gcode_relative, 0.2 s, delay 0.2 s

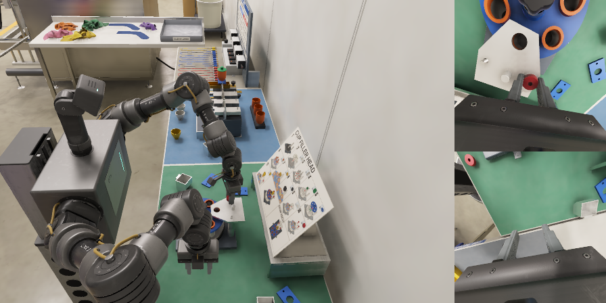R 411 -300 1017, 0 0 -100, 100 -5 0, 48. L 535 48 936, 0 0 -100, -20 98 0, 27. Base. Camera 432 -780 1869, 8 77 -64, 100 -8 3

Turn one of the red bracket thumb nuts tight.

T2 G91 G1 X0.0 Y0.0 Z0.0 A0.0 B0.0 C0.0 S42.5
